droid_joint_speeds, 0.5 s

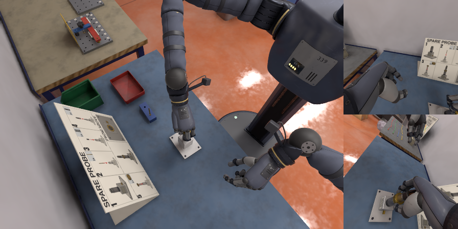R joints 110 48 -127 107 110 -29 -20, 509 -149 959, 0 0 -100, 44 90 0, 25, tips 16 27 124, 24 67 125, 6 66 124, -10 43 56, -22 42 51. L joints 66 43 -67 126 -146 80 -67, 533 66 1054, 25 -56 -79, -92 -40 0, 15, tips 15 -26 125, 15 -67 125, 6 -44 75, -10 -40 66, -21 -39 60. Torso joints 717. Base. Camera 768 80 1723, -30 -37 -88, -76 65 -1

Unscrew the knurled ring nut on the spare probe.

[-0.49, -0.25, 0.62, -0.71, 0.70, -1.21, -2.01, 0.90, 0.001, 0.005, -0.002, -0.001, -0.006, -0.002, -0.001, -0.004, 0.000, 0.000, 0.000, 0.000, 0.000, 0.000, 0.000, -0.01, 0.00, -0.01, 0.00, -0.01, 0.00, 0.00, 0.85, 0.000, 0.000, 0.000, 0.000, 0.000, 0.000, 0.000, 0.000, 0.000, 0.000, 0.000, 0.000, 0.000, 0.000, 0.000, 0.004, 0.000, 0.000, 0.000]
